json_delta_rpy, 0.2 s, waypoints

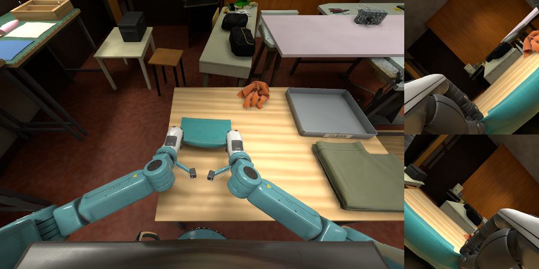R 469 -106 829, 51 -4 -86, 86 -6 51, 0, tips 15 36 125, 22 52 126, 6 51 125. L 485 86 829, 51 -3 -86, -86 5 -51, 0, tips 15 -36 125, 22 -51 126, 8 -50 125. Base. Head 0 55. Camera 140 0 1353, 57 0 -82, 0 -100 0

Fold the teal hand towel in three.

{"right": {"position": {"x": -15.5, "y": 1.0, "z": -21.7}, "rotation": {"roll": 0.0, "pitch": -2.0, "yaw": 0.0}, "thumb": {"thumb_x": 4.1, "thumb_y": 35.8, "thumb_z": -17.6}, "index": {"index_x": -3.5, "index_y": -25.0, "index_z": -12.4}, "middle": {"middle_x": -1.2, "middle_y": -10.6, "middle_z": -6.4}}, "left": {"position": {"x": -15.5, "y": 1.0, "z": -21.7}, "rotation": {"roll": 0.0, "pitch": -2.0, "yaw": 0.0}, "thumb": {"thumb_x": 4.4, "thumb_y": -36.0, "thumb_z": -17.7}, "index": {"index_x": -3.1, "index_y": 23.3, "index_z": -12.2}, "middle": {"middle_x": -3.3, "middle_y": 10.2, "middle_z": -6.4}}, "head": {"pan": -0.1, "tilt": 0.0}}
